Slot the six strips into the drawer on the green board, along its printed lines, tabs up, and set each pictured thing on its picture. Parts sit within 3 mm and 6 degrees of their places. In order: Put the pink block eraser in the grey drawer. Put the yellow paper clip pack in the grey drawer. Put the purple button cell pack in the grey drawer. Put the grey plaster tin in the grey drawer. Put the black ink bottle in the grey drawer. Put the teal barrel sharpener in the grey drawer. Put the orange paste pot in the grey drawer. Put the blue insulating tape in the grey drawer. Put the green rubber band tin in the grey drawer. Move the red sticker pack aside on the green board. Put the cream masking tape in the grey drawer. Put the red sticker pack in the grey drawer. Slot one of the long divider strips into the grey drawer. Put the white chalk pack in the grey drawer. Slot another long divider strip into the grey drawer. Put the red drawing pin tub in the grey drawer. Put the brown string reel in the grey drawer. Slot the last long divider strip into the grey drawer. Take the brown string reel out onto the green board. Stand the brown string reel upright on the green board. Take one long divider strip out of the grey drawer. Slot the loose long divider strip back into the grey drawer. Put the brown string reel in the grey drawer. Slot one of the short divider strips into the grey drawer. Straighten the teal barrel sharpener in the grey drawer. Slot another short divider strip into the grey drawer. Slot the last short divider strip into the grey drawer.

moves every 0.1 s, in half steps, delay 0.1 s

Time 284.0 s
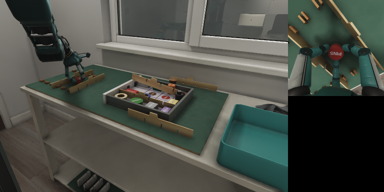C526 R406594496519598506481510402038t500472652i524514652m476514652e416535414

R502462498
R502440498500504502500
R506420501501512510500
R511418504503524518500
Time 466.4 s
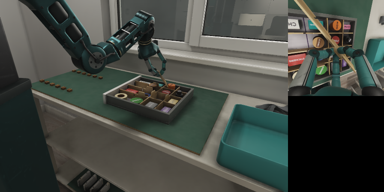C526 R511571448534594495533484407000t500491649i511506650m497502650e455539393

R429520499522560539500
R425514501520558541500
R428512503518554540500
R444514504515540530500
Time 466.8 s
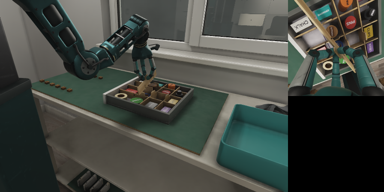C526 R498574449509600500500500400000t500491649i511506650m497502650e449542388

R466514503509524519500
R484508502503512510500
hold
hold
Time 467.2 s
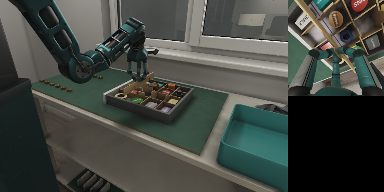C526 R493576449500600503488503401000t500491649i511506650m497502650e447543386

hold
R502502500504500499500
R502504502506502499500
R502508500
R500512500
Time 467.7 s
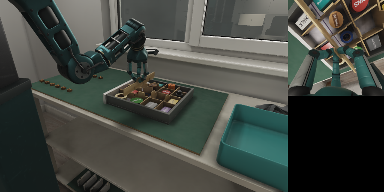C526 R493577450500600506488506401000t500491649i511506650m497502650e447544385

R500516500
R500514500
R498508498
R497504494
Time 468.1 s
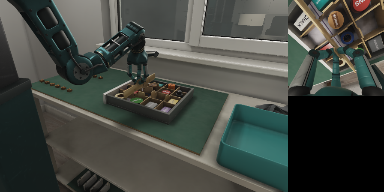C526 R493579450500600506487506401000t500491649i511506650m497502650e446544385

R497504496
R500506498498500500500
R500510502496500501500
R503512504496500503500
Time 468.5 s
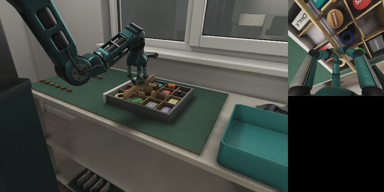C526 R493581449500600505487505401000t500491649i511506650m497502650e446544384

R500514502
R500518500
R500520500
R500520500
